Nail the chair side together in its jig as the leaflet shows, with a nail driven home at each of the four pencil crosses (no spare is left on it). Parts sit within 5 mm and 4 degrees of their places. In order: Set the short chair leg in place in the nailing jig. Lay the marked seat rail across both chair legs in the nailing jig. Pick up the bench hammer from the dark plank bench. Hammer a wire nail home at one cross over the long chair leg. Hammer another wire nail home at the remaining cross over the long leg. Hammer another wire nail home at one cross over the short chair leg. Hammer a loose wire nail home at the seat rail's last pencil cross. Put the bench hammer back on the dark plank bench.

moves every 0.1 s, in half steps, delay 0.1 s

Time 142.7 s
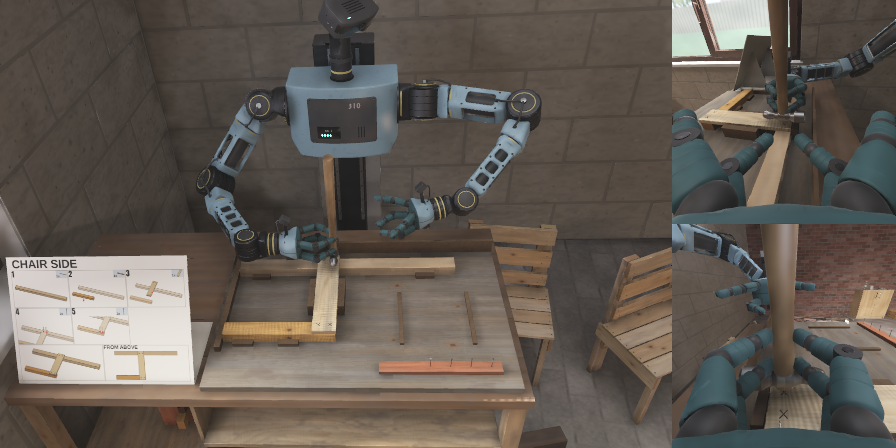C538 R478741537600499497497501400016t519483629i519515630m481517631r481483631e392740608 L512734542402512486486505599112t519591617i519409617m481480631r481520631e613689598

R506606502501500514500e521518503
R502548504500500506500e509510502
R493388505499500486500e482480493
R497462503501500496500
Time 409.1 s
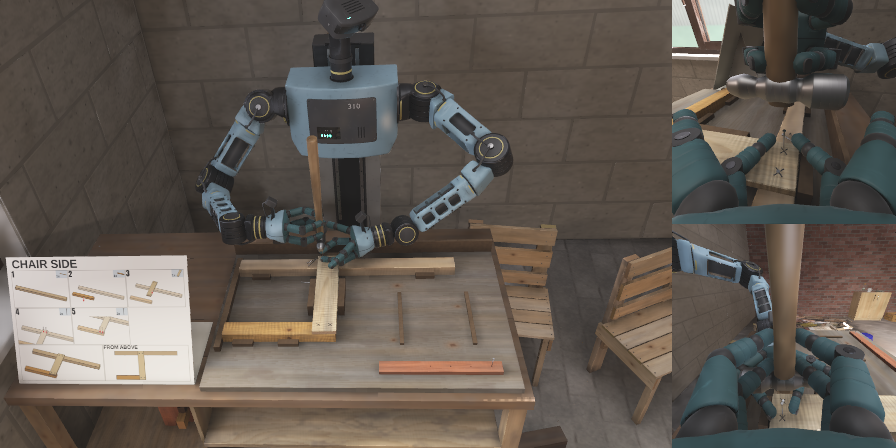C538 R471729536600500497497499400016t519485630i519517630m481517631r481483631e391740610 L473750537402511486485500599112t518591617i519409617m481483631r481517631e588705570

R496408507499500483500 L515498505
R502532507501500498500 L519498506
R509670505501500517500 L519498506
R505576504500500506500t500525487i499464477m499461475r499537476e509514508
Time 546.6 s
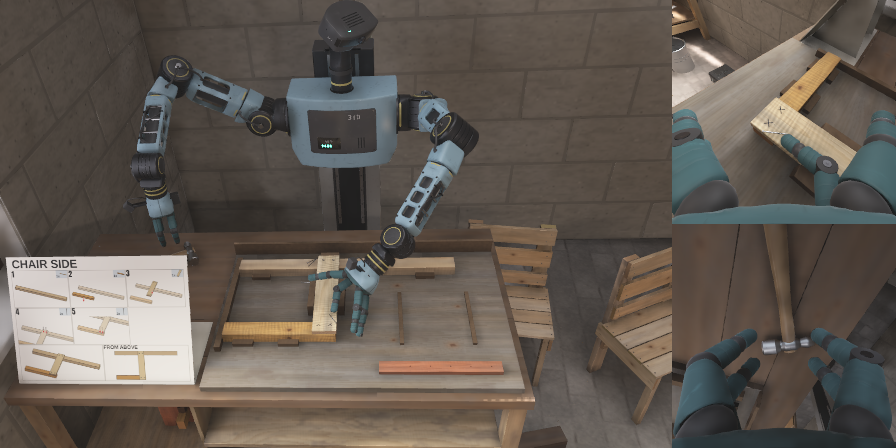C538 R365748561500600499470501595056t518464631i519536631m481536631r481464631e374663632 L478752486426555462446486583112t519591616i519409617m481412619r481504629e559683560

L497504500
L496502499500496500500
L496500499500490500500
L497500500500484500500
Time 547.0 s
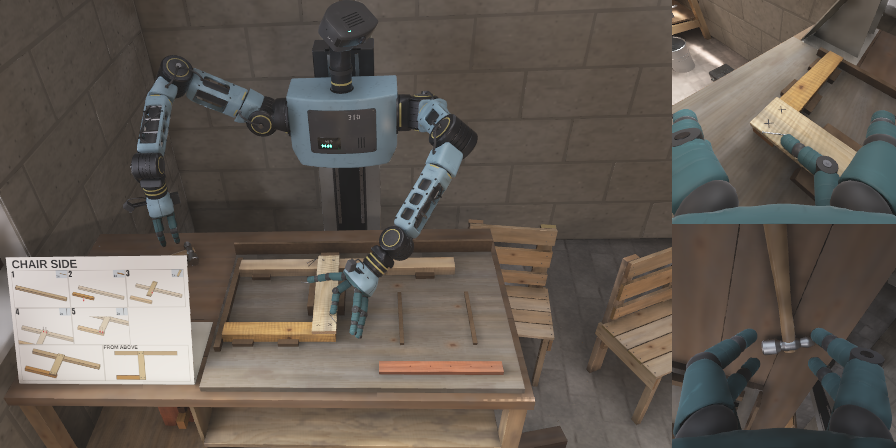C538 R365747561500600499470501595056t518464631i519536631m481536631r481464631e374663632 L477753485427555460444486582112t519591616i519409617m481412619r481504629e558684560

L496500502500480500500
L497498500499478502500
L497498500499478502500
L497498500500478500500
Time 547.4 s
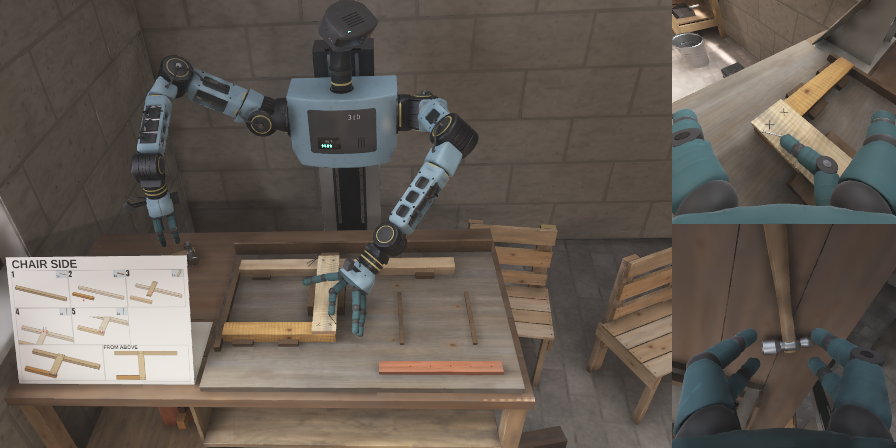C538 R365748561500600499470501595056t519464631i519536631m481536631r481464631e374663632 L477753485432555452436486575112t519591616i519409617m481412619r481503629e559683560

L496498502500478500500
L496498502500478500500e508520497
L497500500500478500500
L500500500500478500500
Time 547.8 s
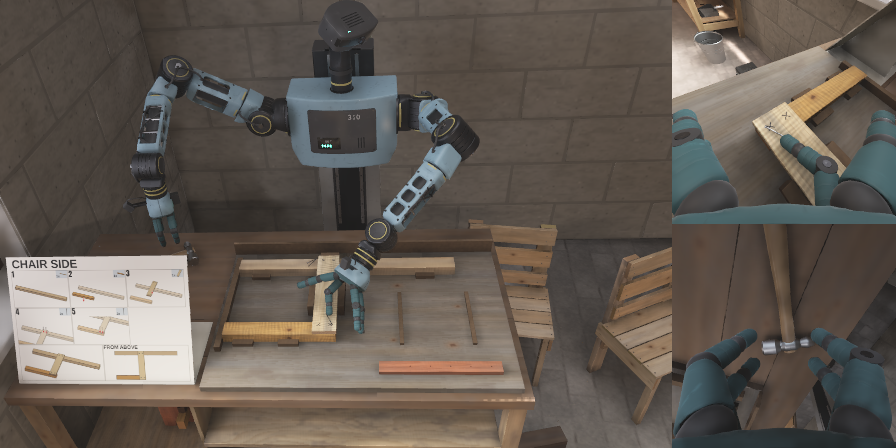C538 R364748561500600499470501595056t519464631i519536631m481536631r481464631e374663632 L476753484439555443426486566112t519591616i519409617m481412619r481503629e560685560

L498500499500478500500
L497500500500478500500
L497500500499478502500
L497500500499476502500
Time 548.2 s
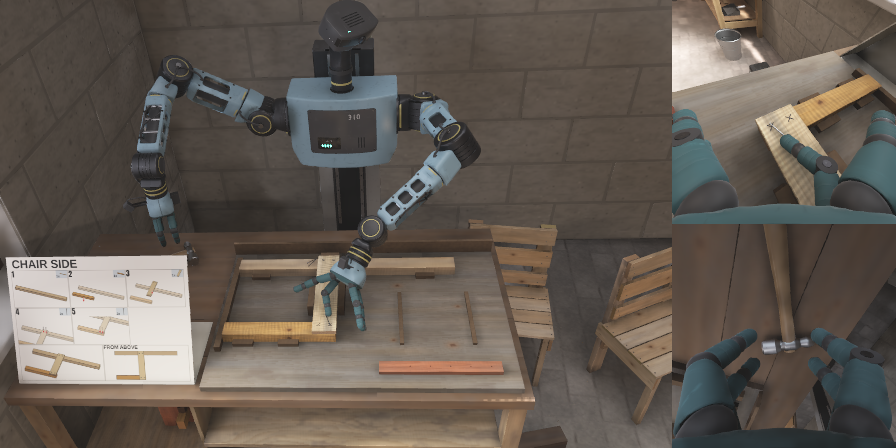C538 R365748561500600499470501595056t518464631i519536631m481536631r481464631e374663632 L475753484449555434417486554112t519591616i519409617m481412619r481503628e561690559

L498500499499476502500
L497498497500478500500
L497498497500480500500
L497498500500482500500
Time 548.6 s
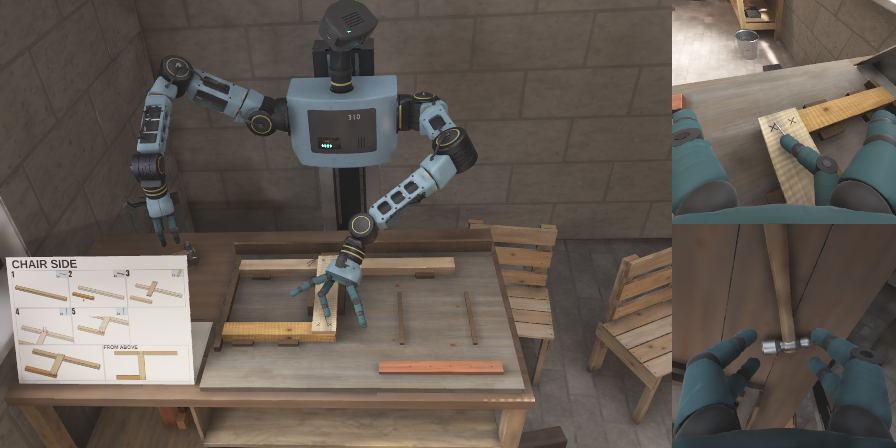C538 R365748561500600499470501595056t519464631i519536631m481536631r481464631e374663632 L475753483458555428410486541112t519591616i519409617m481412619r481503628e559692558

L502498504500486500500
L503496505
L503492505
L503486505
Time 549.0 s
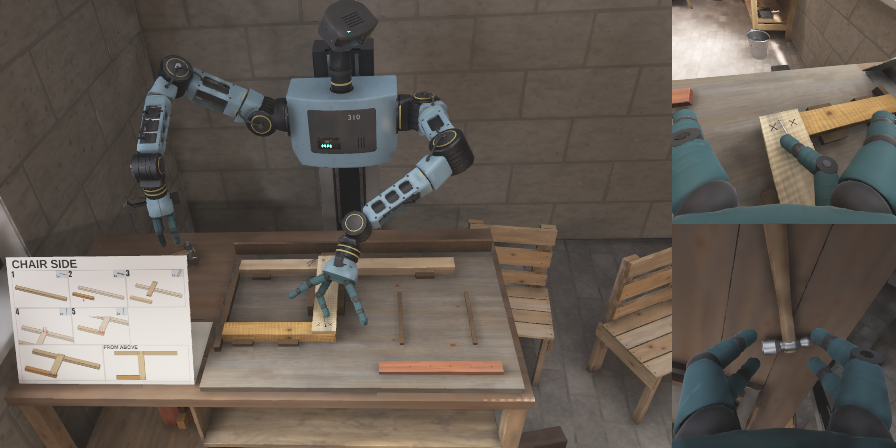C538 R365748561500600499470501595056t519464631i519536631m481536631r481464631e374663632 L475753483463556426408486536112t519591616i519409617m481412619r481503629e558693558

L503484505
L503486505
L503490503
hold
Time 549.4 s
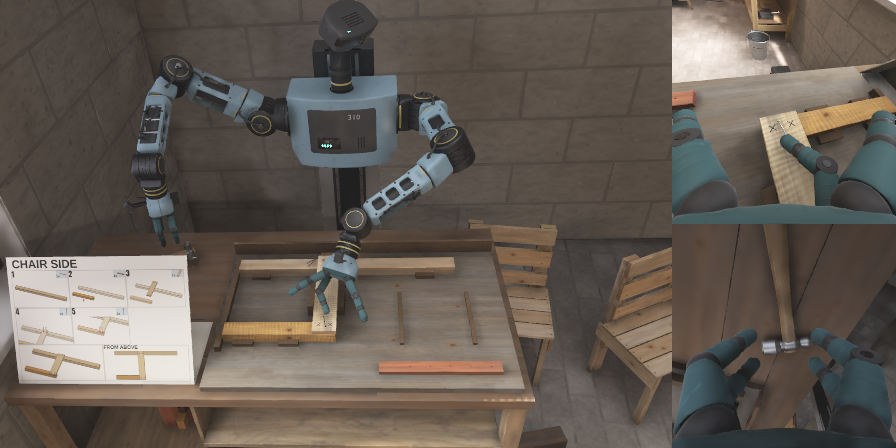C538 R365748561500600499470501595056t518464631i519536631m481536631r481464631e374663632 L475751484463555426408486536112t519591616i519409617m481412619r481503629e559691558

hold
hold
Lm500504502r500499499
Lm500510507r500501500
Lm500511507
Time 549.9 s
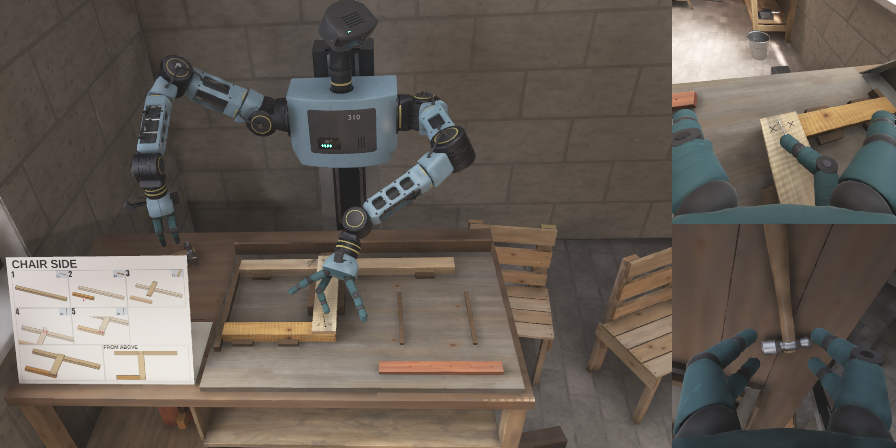C538 R365748561500600499470501595056t518464631i519536631m481536631r481464631e374663632 L475750484463555426408486536112t519591616i519409617m481415621r481503628e559691558

Lm500515509
Lm500515508
Lm500516507
Lm500516506
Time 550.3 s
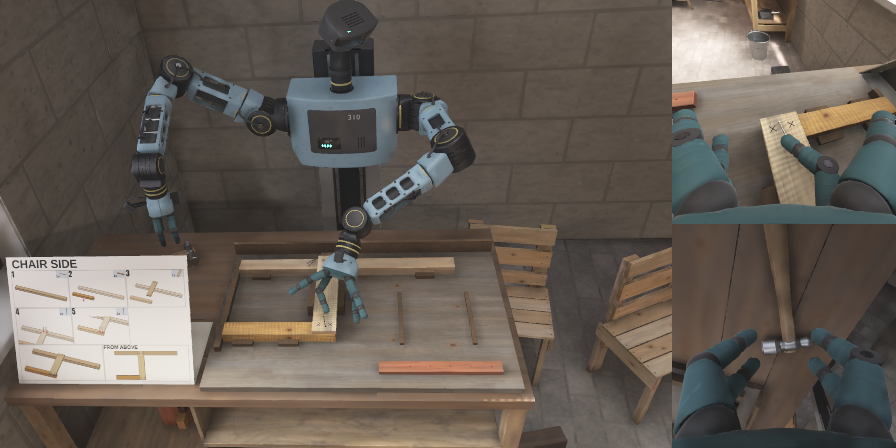C538 R365748561500600499470501595056t519464631i519536631m481536631r481464631e374663632 L475750484463555426408486536112t519591616i519409617m481430630r481504629e559691558

Lm500516505
Lm500517504
Lm500517503
Lm500517502
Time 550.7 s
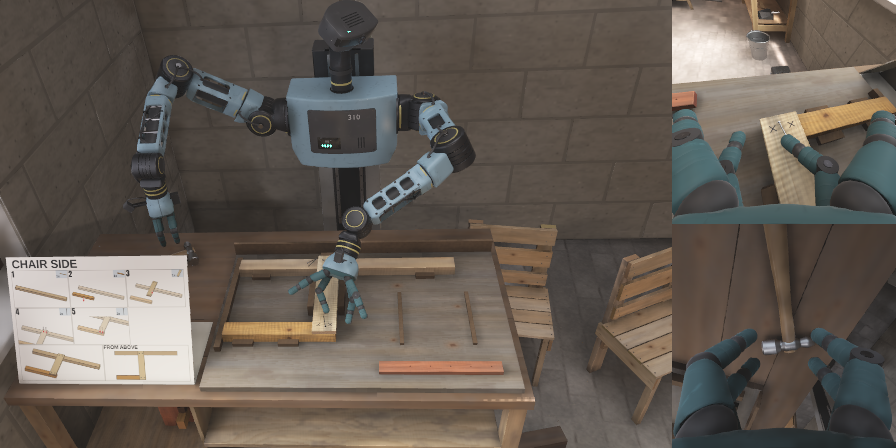C538 R365748561500600499470501595056t519464631i519536631m481536631r481464631e374663632 L475750484463555426408486536112t519591616i519409617m481448636r481504629e559691558

Lm500517501
Lm500517500
L502500501498498499500m500517499
L501500498496494499500m500517498
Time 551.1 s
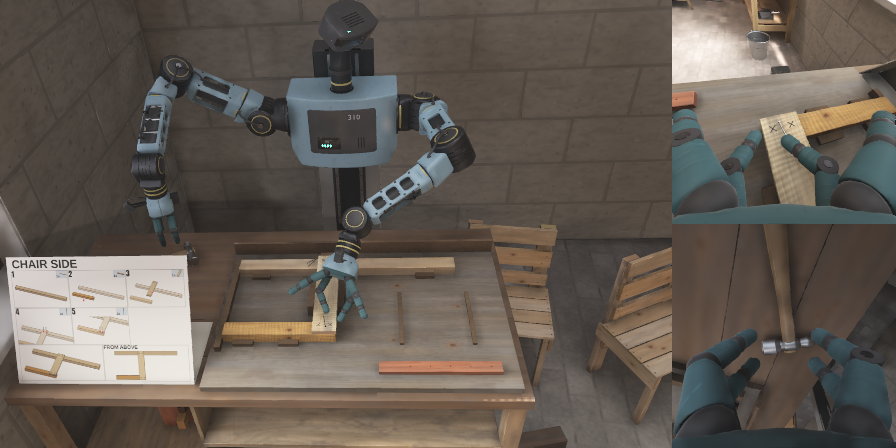C538 R365748561500600499470501595056t518464631i519536631m481536631r481464631e374663632 L475750484463555426408486536112t519591616i519409617m481467637r481504629e559691558

L500498494493488496500m500516497
L496498489490482497500m500515497
L495498485487476494500m500512496
L494498482485472493500m500509496
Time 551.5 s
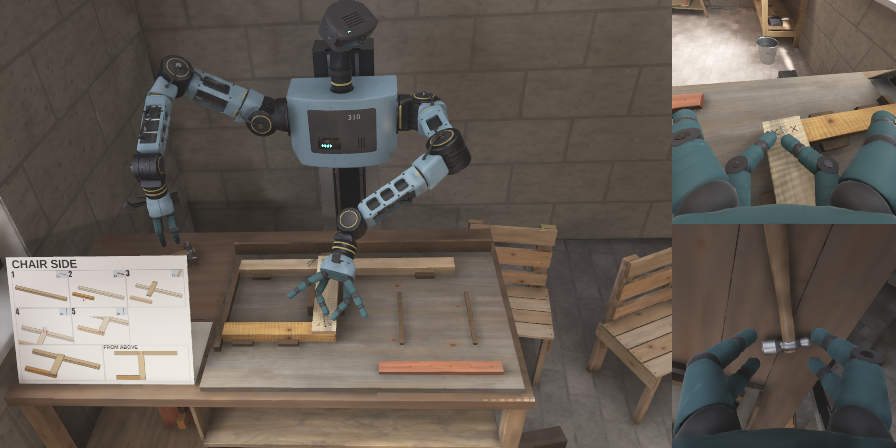C538 R365748561500600499470501595056t518464631i519536631m481536631r481464631e374663632 L475750482470553420405490529112t519591616i519409617m481486634r481504629e556692558

L496498480485472493500m500507497
L496498483485472493500m500506497
L496496483485472493500
L497498485485474493500
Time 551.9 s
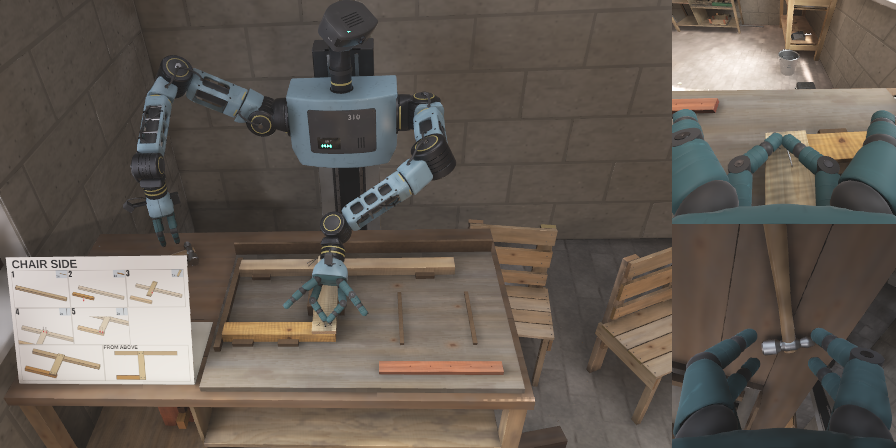C538 R365748561500600499470501595056t519464631i519536631m481536631r481464631e374663632 L474750477489546412401497511112t519591616i519409617m481492631r481505629e544696557

L496500486487478494500
L498504493491486495500m500503498r500499500
L500508497
L503510500
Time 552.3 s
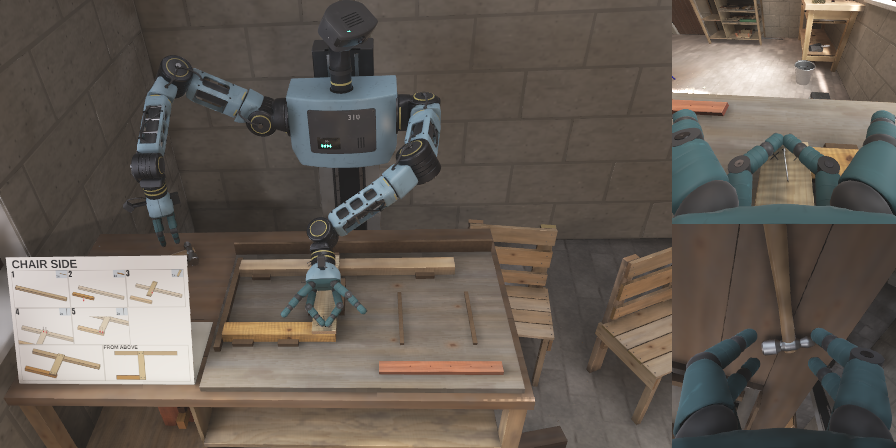C538 R364748561500600499470501595056t518464631i519536631m481536631r481464631e374663632 L473751475500541409400500500112t519591616i519409617m481493630r481506630e537699558

L504510501
L503508503
L502506501
L500504503
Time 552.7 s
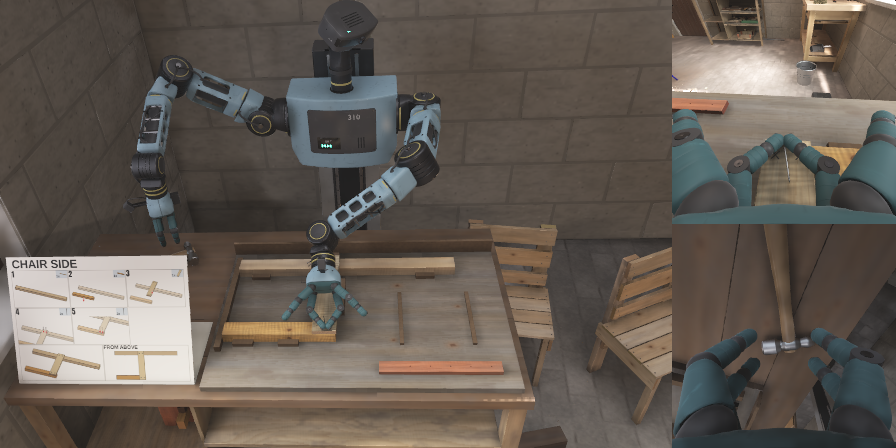C538 R365747561500600499470501595056t519464631i519536631m481536631r481464631e374663632 L474752475500540409400501500112t519591616i519409617m481493630r481506630e537700558

hold
hold
Lm500505498
Lm500507497
